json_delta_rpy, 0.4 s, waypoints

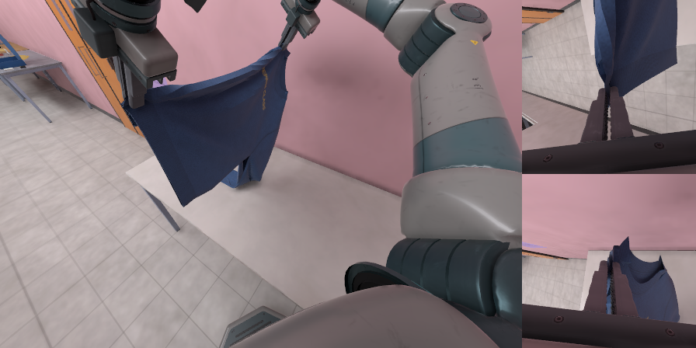R 863 -459 1443, 71 -2 -70, -65 -40 -64, 6. L 541 50 1443, 55 33 -76, -65 -40 -65, 5. Base. Head -24 46. Camera 130 -36 1583, 63 -28 -72, -41 -91 0

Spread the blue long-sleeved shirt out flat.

{"right": {"position": {"x": 0.6, "y": 0.9, "z": 0.3}, "rotation": {"roll": -0.1, "pitch": -0.6, "yaw": -0.4}, "grip": 0.06}, "left": {"position": {"x": 1.2, "y": 1.4, "z": -0.4}, "rotation": {"roll": 0.0, "pitch": 0.0, "yaw": 0.1}, "grip": 0.00}, "base": {"forward": -0.1, "left": -0.1, "turn_left": 0.0}}
